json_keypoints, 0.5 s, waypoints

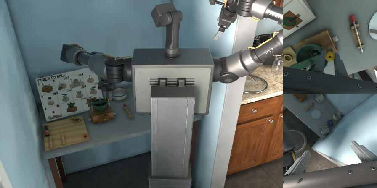R 217 -226 714, 52 20 -83, 85 -22 48, 110. L 446 399 146, 0 0 -100, -26 -97 0, 22. Base. Camera -1101 55 1201, 83 6 -55, 6 -100 -3
{"right": {"points": [154.5, -249.7, 814.1, 161.4, -211.0, 683.4, 272.0, -240.1, 745.3]}, "left": {"points": [445.9, 399.8, 266.4, 440.1, 378.9, 146.5, 451.1, 419.9, 146.3]}, "base": [0.0, 0.0, 0.000]}

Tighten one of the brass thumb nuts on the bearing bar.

{"right": {"points": [154.8, -250.0, 813.8, 161.7, -211.3, 683.1, 272.3, -240.4, 745.0]}, "left": {"points": [446.2, 399.0, 266.3, 435.7, 397.5, 146.4, 455.8, 400.9, 146.3]}, "base": [0.1, 0.0, 0.000]}
